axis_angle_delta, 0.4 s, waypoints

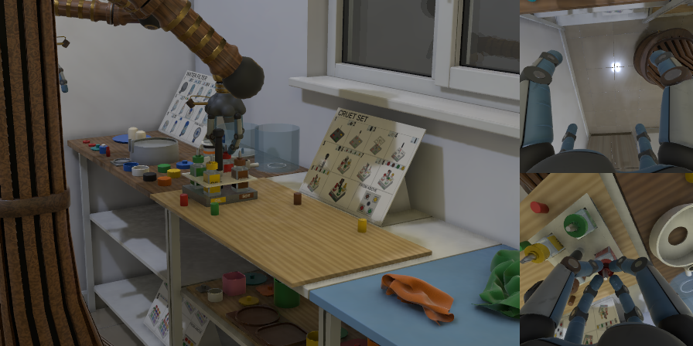R 552 89 152, 0 0 -100, 97 24 0, 24, tips 0 -22 179, 21 0 178, 0 22 179, -22 0 179. L 110 655 310, 0 0 -100, 66 -75 0, 195, tips 0 110 179, 110 0 179, 0 -110 179, -110 0 179. Base. Camera -548 -2062 698, 48 84 -25, 87 -49 0

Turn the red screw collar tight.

right position: -0.1 0.0 -0.2; rotation: 0.00 0.00 -1.00 31.1; gripper: 2.4; thumb: 0.0 0.0 -0.1; index: 0.1 0.0 0.1; middle: 0.0 0.0 0.0; ring: 0.0 0.0 0.0
left position: 0.0 0.0 0.0
